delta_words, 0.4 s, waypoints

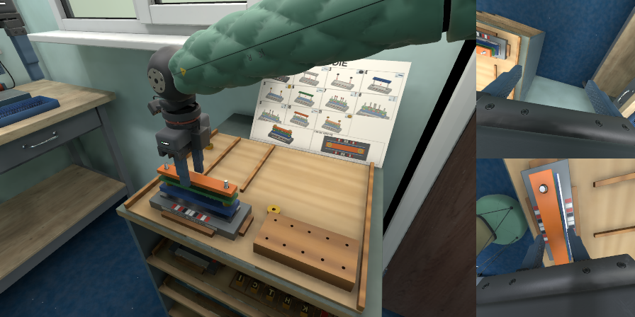R -108 314 406, 0 100 0, 43 0 90, 40. L -430 107 473, 0 100 0, -93 0 37, 110. Base. Camera 431, -2 56 83, 100 3 0

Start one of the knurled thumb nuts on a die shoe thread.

R right 22 up 35 near 2 ccw 14 open 6 L right 0 tipaway 0 B500500500
